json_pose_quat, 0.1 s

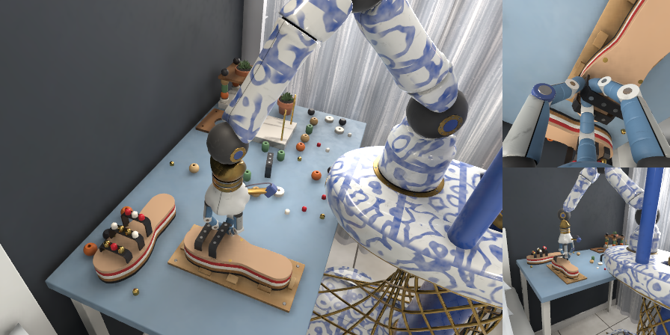R 391 269 860, 4 -9 -100, -5 99 -9, 4, tips 0 -10 147, 7 6 145, -8 6 145. Base. Camera 145 742 1490, 29 -70 -65, -90 -43 6
{"arm": {"position": [0.391, 0.269, 0.860], "rotation": [0.017, -0.025, 0.999, -0.045], "gripper": 0.004, "thumb": [0.000, -0.010, 0.147], "index": [0.007, 0.006, 0.145], "middle": [-0.008, 0.006, 0.145]}, "base": [0.000, 0.000, 0.000]}

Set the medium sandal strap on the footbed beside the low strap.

{"arm": {"position": [0.391, 0.270, 0.860], "gripper": 0.007, "thumb": [0.000, -0.012, 0.146], "index": [0.009, 0.007, 0.145], "middle": [-0.010, 0.007, 0.145]}}
